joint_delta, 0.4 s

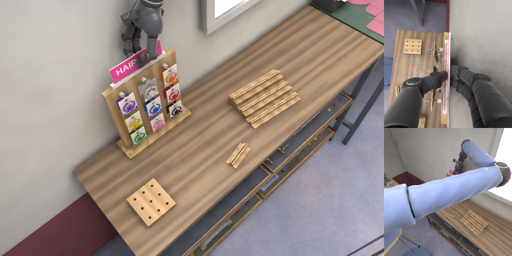R joints 86 37 -86 85 -69 3 149, 926 -142 378, 17 36 -92, 97 -22 9, 0, tips 0 -11 176, 15 9 178, -15 9 177. Torso joints 912. Base. Camera 340 300 1069, 37 -41 -83, -79 -61 -5

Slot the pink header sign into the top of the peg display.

R491503503500509500496500t500523488i500481491m500483491 B500500500
